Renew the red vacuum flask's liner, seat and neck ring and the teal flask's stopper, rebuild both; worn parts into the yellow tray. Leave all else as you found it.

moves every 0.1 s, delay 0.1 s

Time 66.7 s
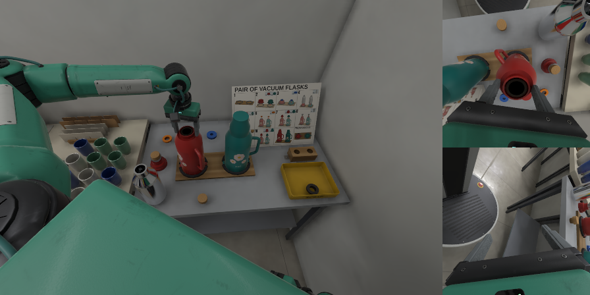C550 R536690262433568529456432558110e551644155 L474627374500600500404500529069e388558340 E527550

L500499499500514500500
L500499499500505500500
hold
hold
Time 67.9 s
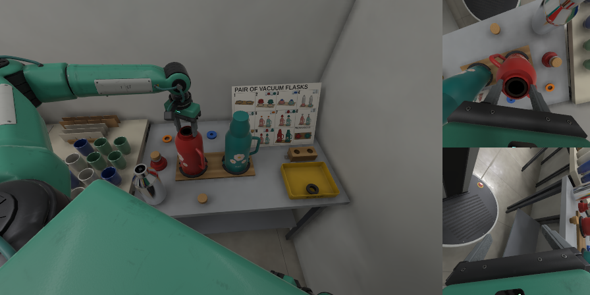C550 R536690262433568529456432558110e551644155 L474627374500600500406500534057e388558340 E527550

L500499499501449501500e500500501
L500499499500444501500
L500499499500443501500
L500499498500442501500e500499501
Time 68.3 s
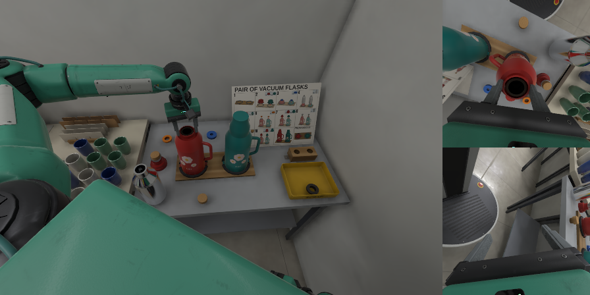C550 R536690262433568529456432558110e551644155 L474627374501600500404501472057e388559340 E527550

L499499498500442501500
L500499498500442501500
L500498498500443501500
L500498498499443501500e502499502
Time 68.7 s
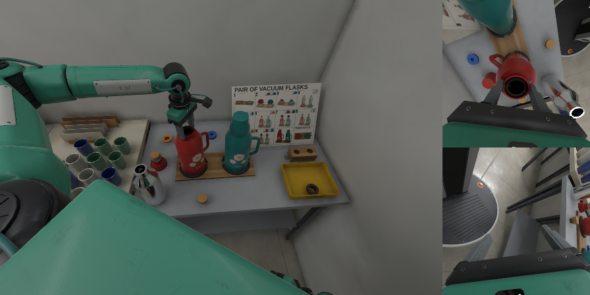C550 R536690262433568529456432558110e551644155 L474627374501600501467501406057e388559340 E527550

L500498498499442501500
L500498497499443501500
L500498497499442501500e501500502
L501498498499442500500
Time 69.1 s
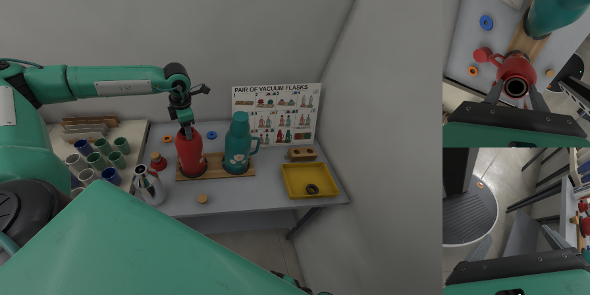C550 R536690262433568529456432558110e551644155 L473627374500600501538501408057e388559340 E527550

L501498498500442500500
L501498498500442500500e500499501
L500498498500442500500
L501498499500442500500
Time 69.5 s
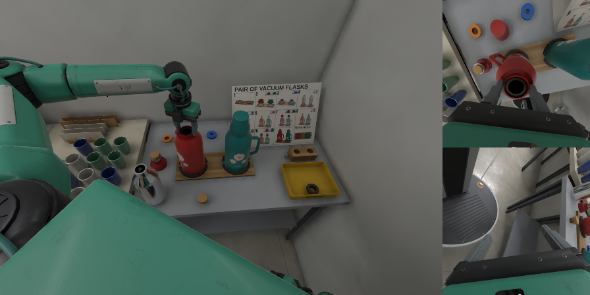C550 R536689262433568529456432558110e551644155 L474626374500600500597500477057e388559340 E527550

L501498498500443500500
L501498498500442500500e500498501
L500498498501443500500
L501498499500444500500
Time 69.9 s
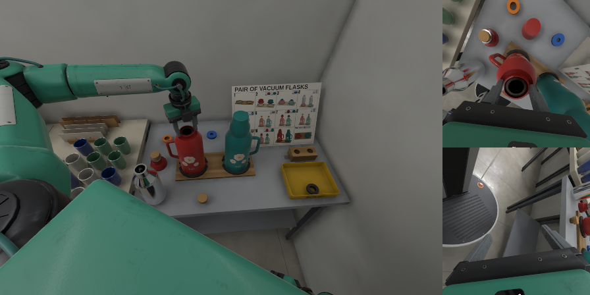C550 R536690262433568529456432558110e551644155 L474626374500600500582500557057e388559340 E527550

L500497499500448500500
L500495499500459500500
L500495498500472501500
L501496498500486501500
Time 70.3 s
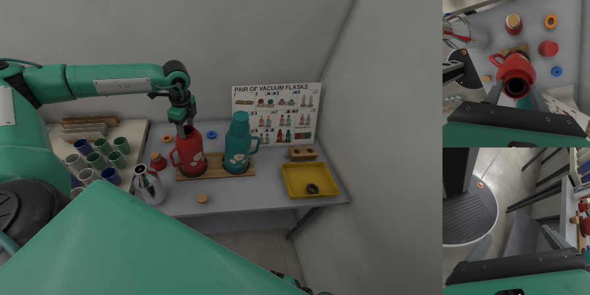C550 R536690262433568529456432558110e551644155 L473626374500600500534500594057e388559340 E527550

L501498499501495500500
hold
L500498498500500500500
L500496498
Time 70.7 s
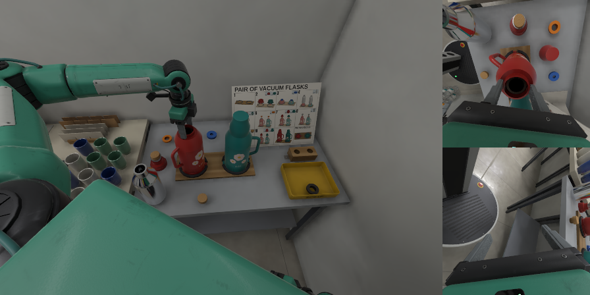C550 R536690262433568529456432558110e551644155 L474625374500600500521500598057e388560340 E527550

L501485499e500493501
L501472499
L501460499
L501454498
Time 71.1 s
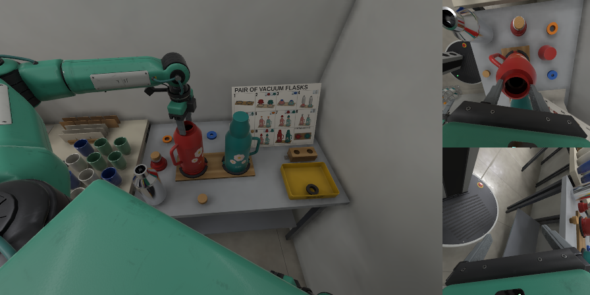C550 R536690262433568529456432558110e551644155 L474620374500600500521500598057e388558340 E527550

L501451499
L501451499
L501452499
L501453499e504486502
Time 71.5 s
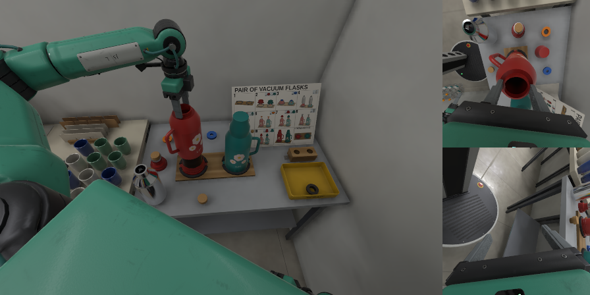C550 R536690262433568529456432558110e551644155 L474601374500600500521500598057e388554340 E527550

L501453499e505483502
L501453498
L501458498
L502465497
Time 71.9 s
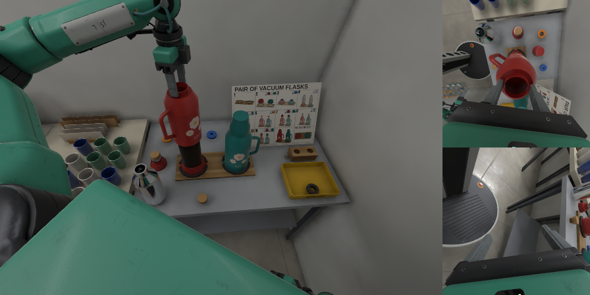C550 R536689262433568529456432558110e551644155 L474579373500600500521500598057e390547341 E527550

L507475492500502500500
L516484484500505500500
L528492473500512500500
L539497463500519500500
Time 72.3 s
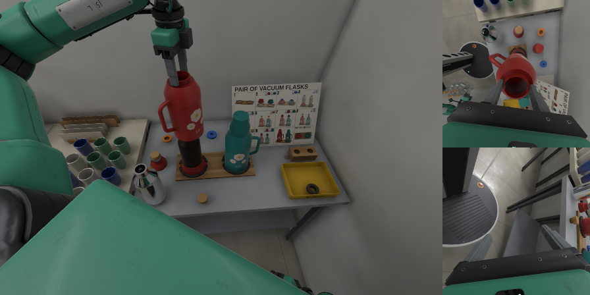C550 R536689262433568529456432558110e551644155 L477571371500600500524500597057e393543343 E527550

L545502457500523500500e530490517
L546508456500525500500e531490517
L541521460500525500500
L536536465500526500500
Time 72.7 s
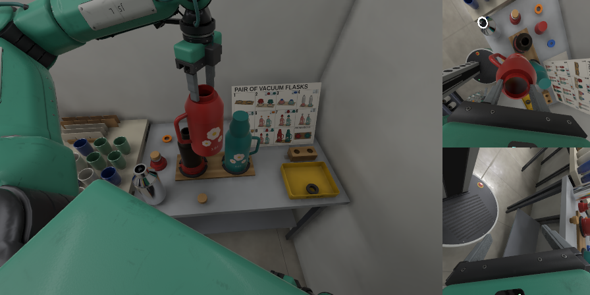C550 R535690262433568529456432558110e551644155 L493572355500600500553500585057e404539349 E527550

L528549472499526500500
L521557479499526499500
L515563484499527499500
L510565488500527500500e512528507
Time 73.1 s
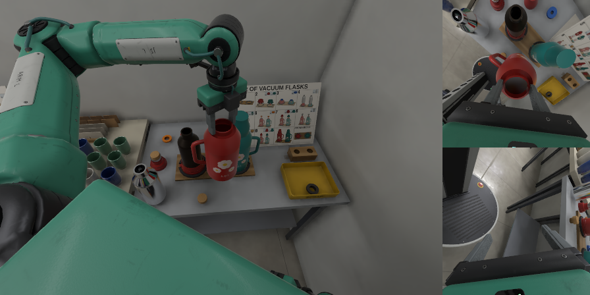C550 R535690262433568529456432558110e551644155 L507594342500600500583500556057e415546355 E527550

L506567491500527500500e508530505
L504565494500526500500e507529504
L502557496500520500500
L500549498500514500500
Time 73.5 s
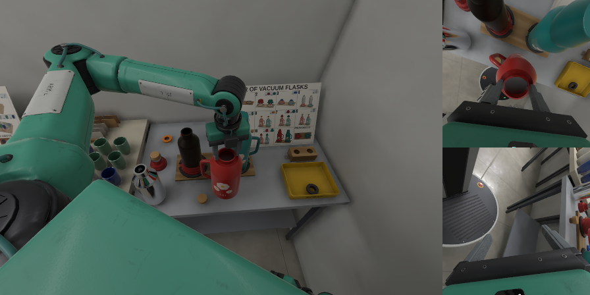C550 R535689262433568529456432558110e551643155 L510621339500600500598500521057e419557358 E527550

L500533499500507500500
L499522499
L500509499
L500502499
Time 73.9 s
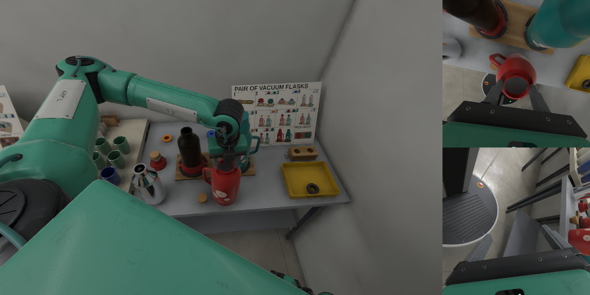C550 R535689262433568529456432558110e551644155 L510634339500600500599500512057e420565358 E527550

hold
hold
hold
L500500499500500500515
hold
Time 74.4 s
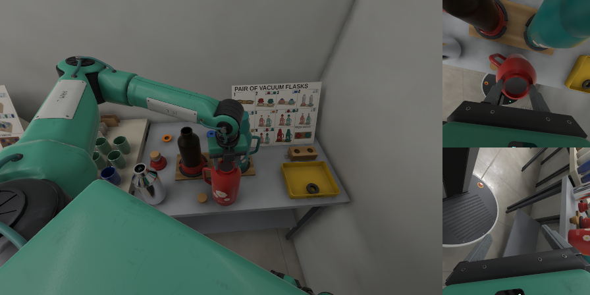C550 R535689262433568529456432558110e551644155 L510634340500600500599500512057e420565358 E527550

hold
hold
L500498498
L500489498
L499481500
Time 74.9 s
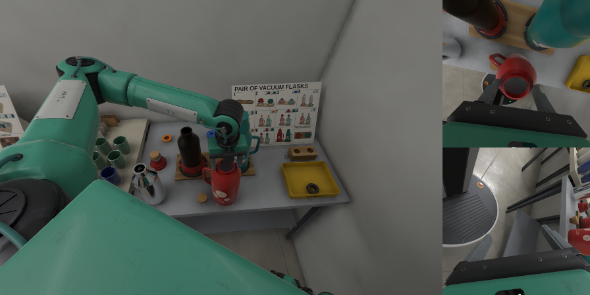C550 R535689262433568529456432558110e551644155 L510634339500600500599500512072e420565358 E527550

L492479507
L482481516500498500488
L469484527500495500500e466487486
Re501498501 L459485537500493500500
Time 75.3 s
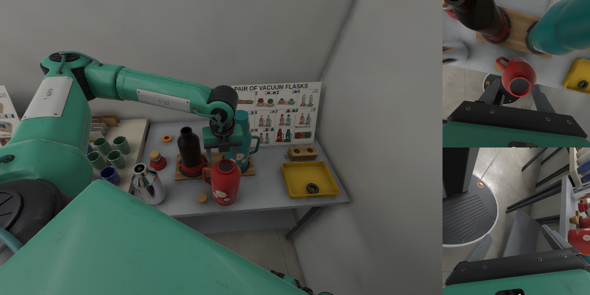C550 R535689262433568529456432558110e551644155 L506626343500600500599500513071e415562356 E527550

L453487542500492500500
L452490543500492501500
L454493542500492501500
L460493538501493500500
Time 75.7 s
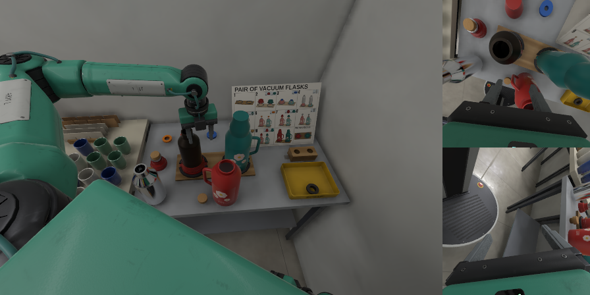C550 R536689262433568529456432558110e551644155 L485622362500600499597500525060e397558347 E527550

L470496528501496500500
L479499518
L491500508
L497499502
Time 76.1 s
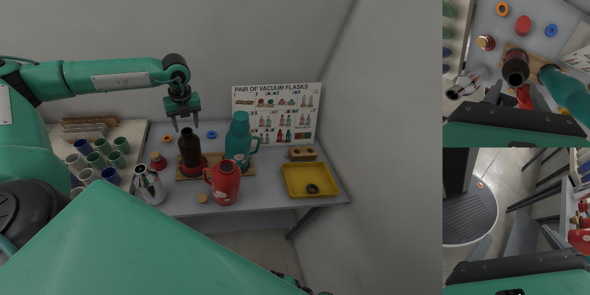C550 R536689262433568529456432558110e551644155 L474621373501600500596500530060e388558340 E527550

hold
hold
hold
L501510499
L500520500
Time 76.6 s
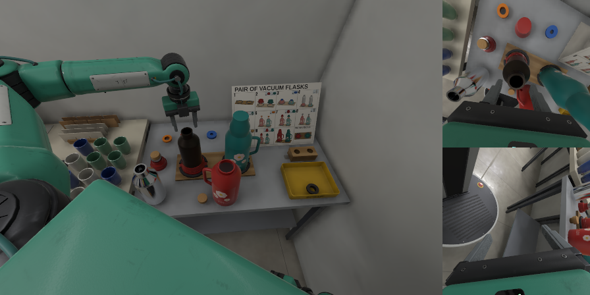C550 R536689262433568529456432558110e551644155 L473621374500600500596500530060e387558340 E527550

L500522500
L500517499
L500509498
L500502498500499500460
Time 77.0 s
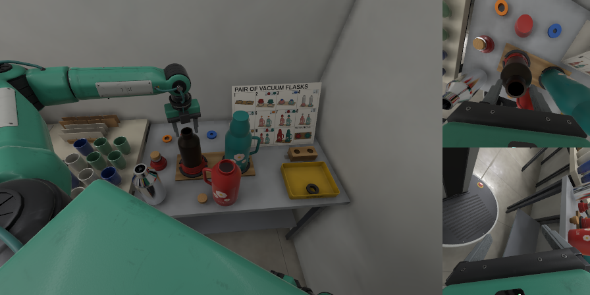C550 R536689262433568529456432558110e551644155 L473628374500600500596500530060e388561340 E527550

L501499499500499500460
L501499499500500500460
L501499499500500500460
L500497499500500500490
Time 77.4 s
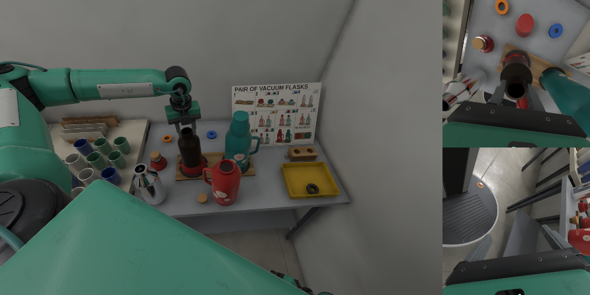C550 R536689262433568529456432558110e551644155 L473630374500600500595500530043e388561341 E527550

L500485499500500500490
L501470498501500500490
Re499500501 L502454498e499486499
L503444497e500484500
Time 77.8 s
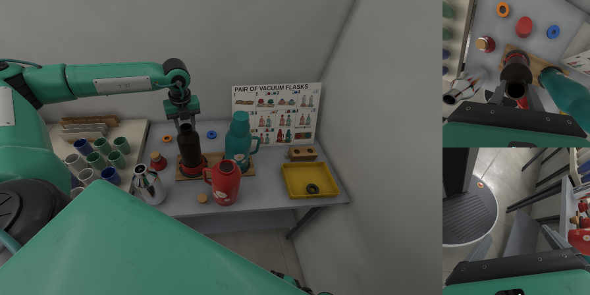C550 R536689262433568529456432558110e551644155 L473622374500600500595500530043e388560340 E527550

L507436496500499500500e504483503
L513435492500498500500e510481507
L523435487500497500500
L533441481500497500500
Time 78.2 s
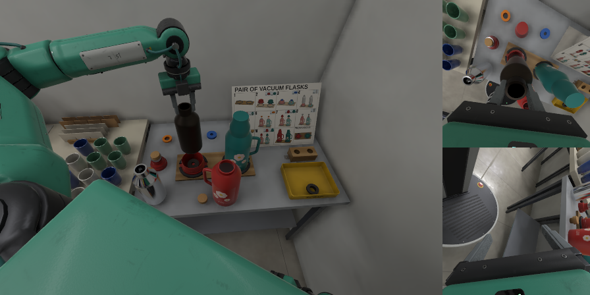C550 R536690262433568529456432558110e551643155 L477597372500600500595500532043e389553341 E527550

L543452474500498500500
L551464469501498499500
L556479466501498499500e546480522
L560490464500497500500e553480522
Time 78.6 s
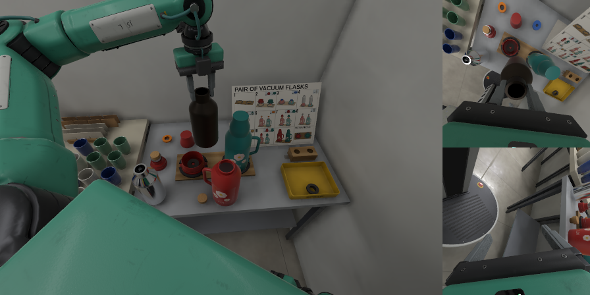C550 R536689262433568529456432558110e551644155 L495579361500600500594500535043e403544349 E527550

L561498465
L563502468500498500500
L565504473500497499500
L566504478
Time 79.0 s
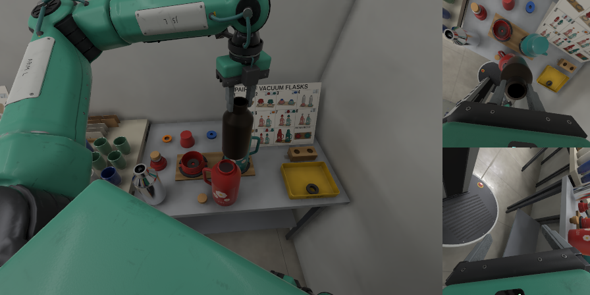C550 R535690262433568529456432558110e551644155 L520579348500600500592500539043e426538358 E527550

L567504485500498500500
L569505492501497500500
L569505499
L569504505500498499500e565498492
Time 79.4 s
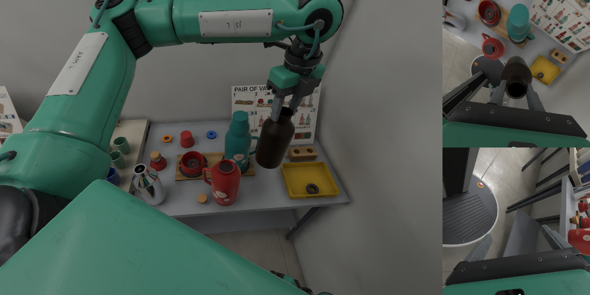C550 R535690262433568529456432558110e550644155 L548581343499600500591501542043e455536361 E527550

L567504512500497499500
L566505517501497499500
L564508520501498499500
L562513522501498500500
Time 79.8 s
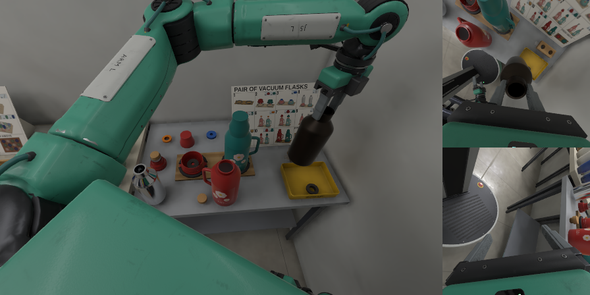C550 R535690262433568529456432558110e550644155 L577584348500600500589501545043e481536356 E527550

L559523522501497500500
L555533520501497499500
L545545517501498499500
L534553515501498499500
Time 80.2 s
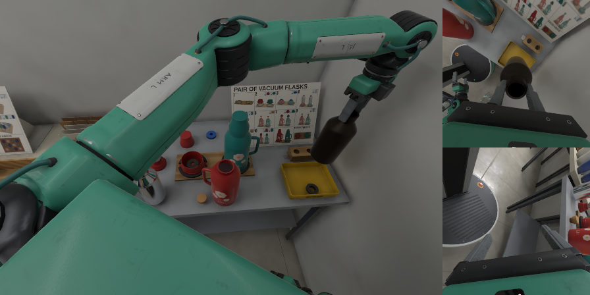C550 R535690262433568529456432558110e550644155 L598592355499600500588501548043e506543345 E527550

L522556510501498500500
L512555507500498500500
L504543504
L499530503
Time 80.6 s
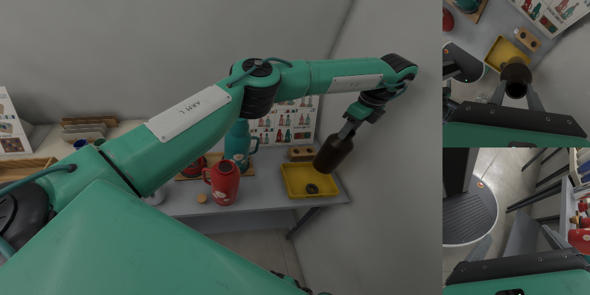C550 R535690262433568529456432558110e550643155 L610618359500600499586501551043e520556335 E527550

L497514501
hold
hold
L498499500
hold
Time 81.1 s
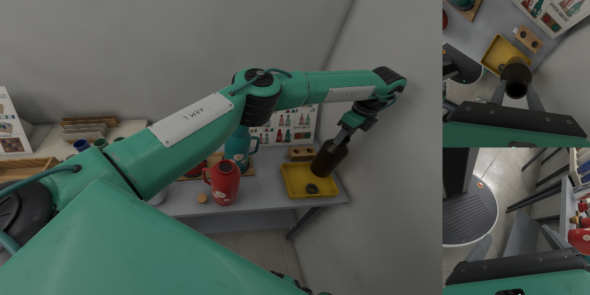C550 R535690262433568529456432558110e550643155 L611623360500600500586500551043e521561334 E527550

hold
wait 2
L497498500
L496498500
L496497500
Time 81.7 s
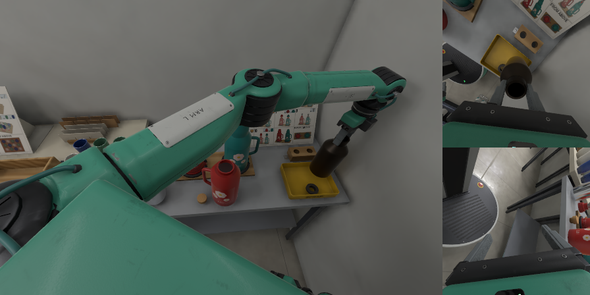C550 R535690262433568529456432558110e550643155 L610624360500600500586500551043e521561334 E527550

hold
L498498499
hold
L498500499
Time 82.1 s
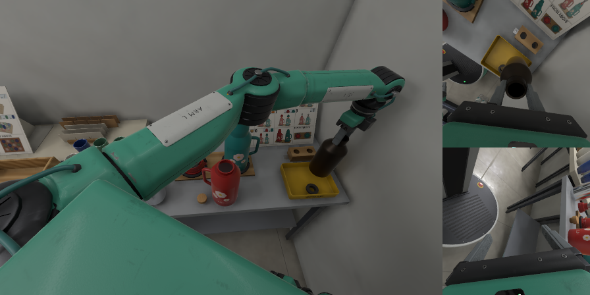C550 R535690262433568529456432558110e550643155 L610624360500600500586500551043e521561335 E527550

L498506499
L499513499
L499521499
L498524499
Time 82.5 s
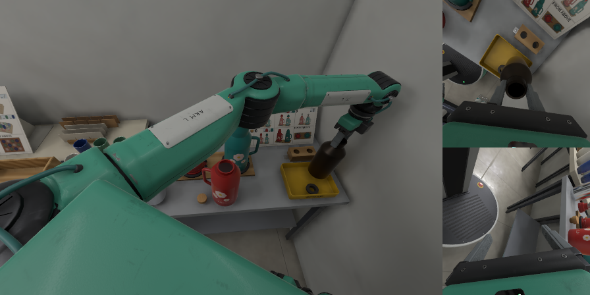C550 R535690262433568529456432558110e550643155 L610628360500600500586500551043e521563334 E527550

L498521499
L498514499
L498506499
hold
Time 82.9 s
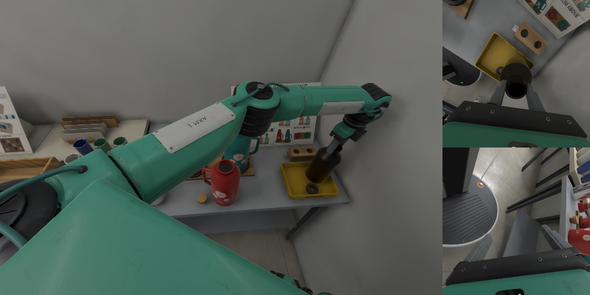C550 R535690262433568529456432558110e550644155 L610636360500600500586500551043e522568333 E527550

L498503500500500500500
hold
hold
L499502499
L499501499500500500511
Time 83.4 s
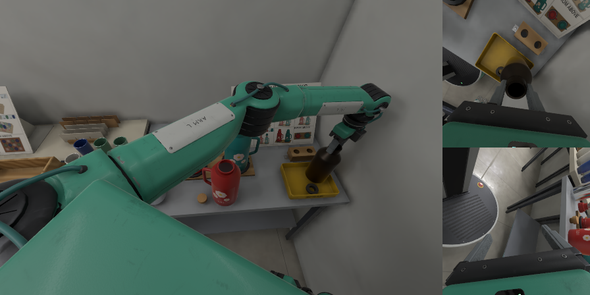C550 R535690262433568529456432558110e550644156 L610636361500600500586500551043e522568333 E527550

hold
hold
hold
L498496499
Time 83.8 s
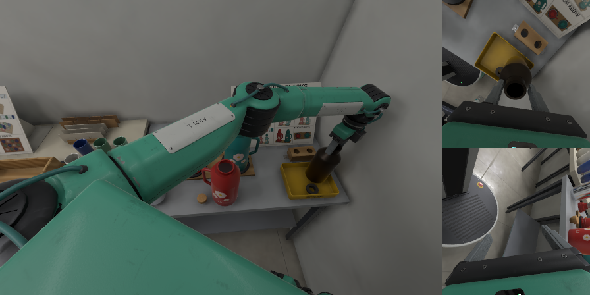C550 R535690262433568529456432558110e550644155 L610636360500600500586500551054e522568333 E527550

L498487500
L497479500
L492478498
L485483494
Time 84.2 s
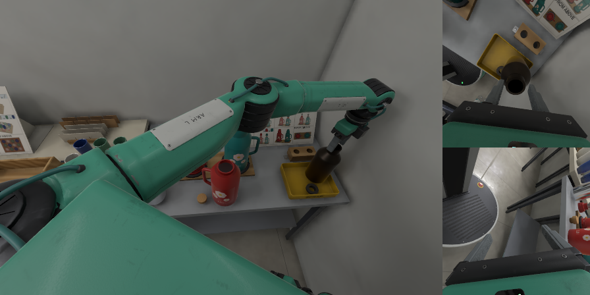C550 R535690262433568529456432558110e550644155 L610631360500600500586500551054e521566334 E527550

L470488489500499500500
L456491484500499500503
L444493481500499500500
L437496477
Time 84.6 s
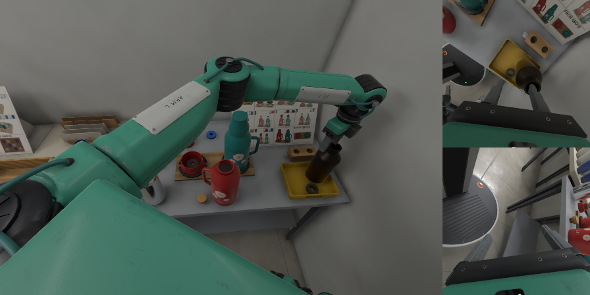C550 R535690262433568529456432558110e550644155 L599627356500600501586499552057e507560346 E527550

L435497477499499500500
L434499477499498501500
L434499480499498501500
L433499483
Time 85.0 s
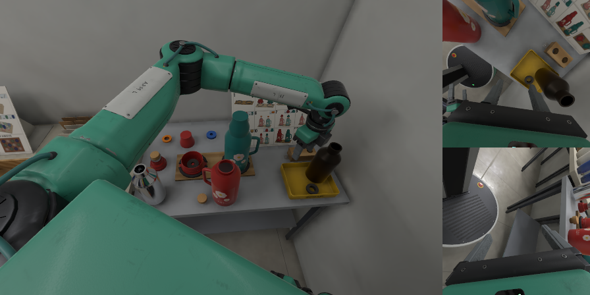C550 R535690262433568529456432558110e550644155 L570626346501600501584499554057e482557358 E527550

L432499489499499501500
L432500495499498501500
L432500502e435497502
L432500507e434495497
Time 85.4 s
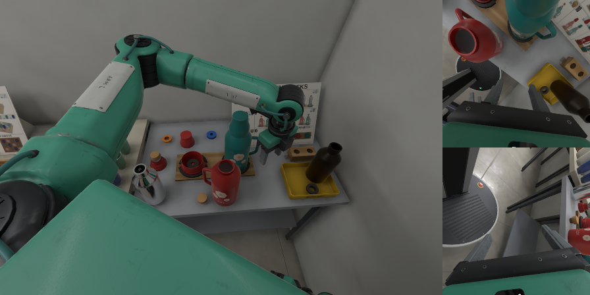C550 R535690262433568529456432558110e550644155 L542626343501600500583499555057e456555363 E527550

Re501501501 L433500514500499501500e432497492
L434499520500498501500e431500487
Re501497501 L436499526e433499483
L439502529499498501500e437502479
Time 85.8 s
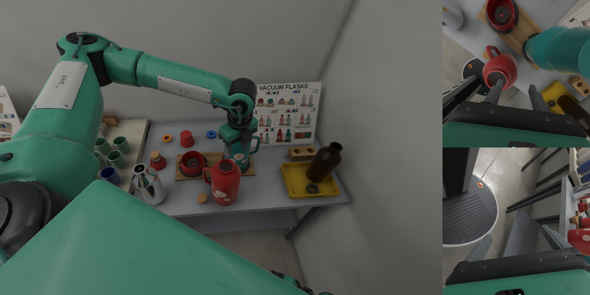C550 R535689262433568529456432558110e551644155 L518625348501600501582499557057e427553360 E527550

Re501496501 L441504532e443502477
L443513531500499501500e450507476
L447522530e458508477
L451535527500498501500e468512481
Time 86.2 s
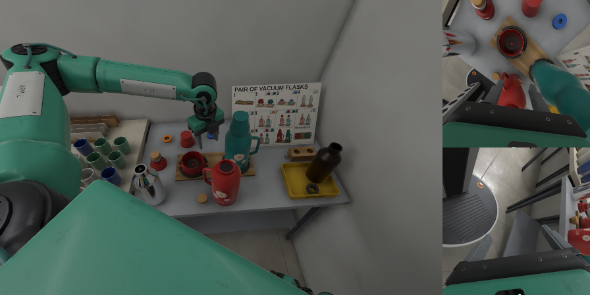C550 R535689262433568529456432558110e551644155 L491629363500600500581500558057e403555351 E527550

L461545522
L470554517501498500500
L480561511
L487562506501499500500
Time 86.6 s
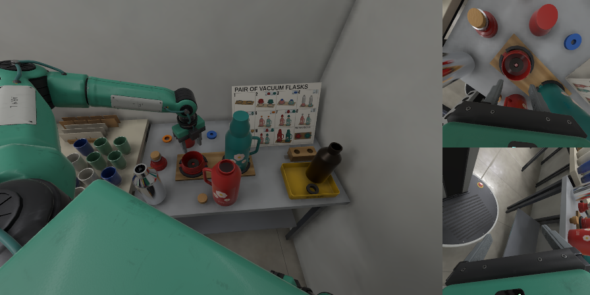C550 R536690262433568529456432558110e552644155 L477646371500600499580500560057e393561344 E527550

L495555502e512517507
L499545499
L501532499
L501521499
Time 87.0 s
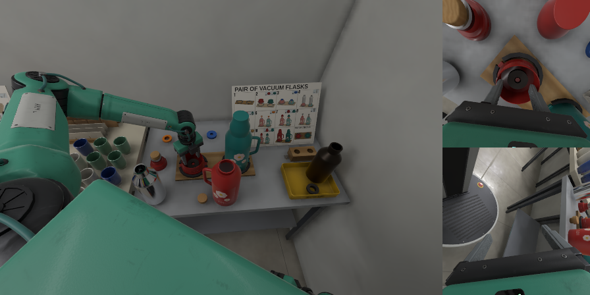C550 R536689262433568529456432558110e551644155 L473670373500600500579500561057e397569346 E527550

L501509499
hold
hold
hold
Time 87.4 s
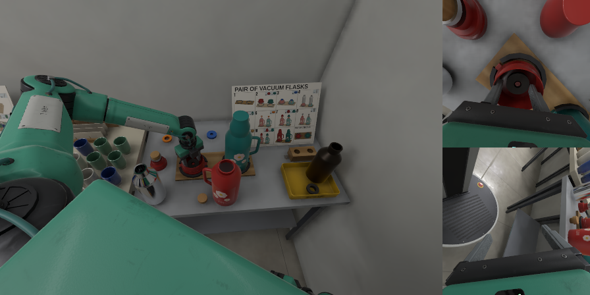C550 R536689262433568529456432558110e551644155 L473676373500600500579500561057e399571347 E527550

hold
hold
hold
L502499499
L503499499
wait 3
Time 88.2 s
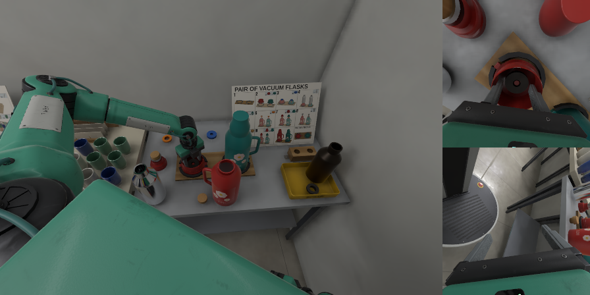C550 R536689262433568529456432558110e551644155 L474676373500600500579500561057e399572347 E527550

L501499500
L502501500
L502507500
L501512500
L500509499
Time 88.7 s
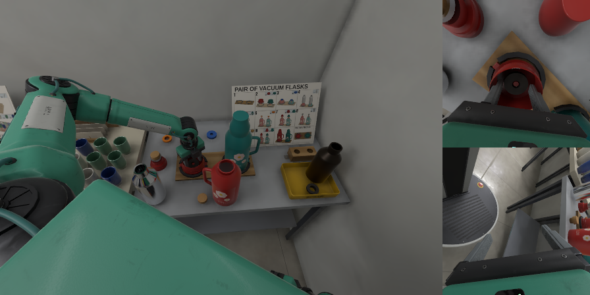C550 R536689262433568529456432558110e551644155 L474678374500600500579500561057e400572348 E527550

L500503498500500500460
L500499499500500500460
L500499499500500500490
L501499499500500500490
L501497499500500500490
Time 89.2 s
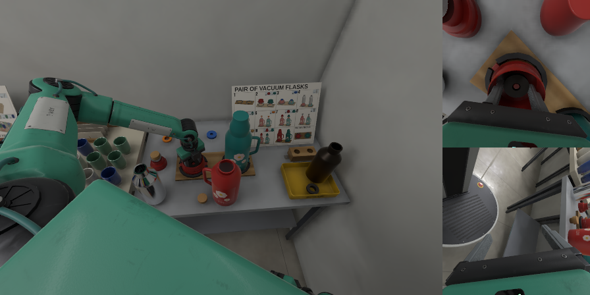C550 R536689262433568529456432558110e551644155 L474680374500600500579500561053e401574348 E527550

L501485499
L500471499
L500460499e490483496
L501452499e490479496
